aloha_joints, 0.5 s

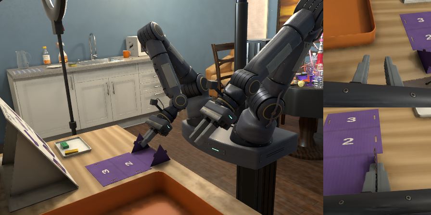R joints -17 43 15 137 46 -63 147, 446 -66 28, 82 1 -58, 1 -100 0, 1. L joints -25 -7 -32 135 164 -5 -16, 431 242 140, 72 -17 -67, -24 -97 -1, 26. Torso joints 480. Base. Camera 933 841 473, -52 -81 -28, -83 55 -6
[-0.432, -0.118, -0.553, 2.352, 2.864, -0.080, -0.273, 0.23, -0.302, 0.745, 0.262, 2.387, 0.806, -1.101, 2.559, 0.01, 0.480, 0.000, 0.000, 0.000]

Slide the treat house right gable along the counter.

[-0.432, -0.119, -0.553, 2.352, 2.864, -0.081, -0.273, 0.23, -0.301, 0.747, 0.261, 2.387, 0.804, -1.101, 2.561, 0.00, 0.480, 0.016, 0.000, 0.000]
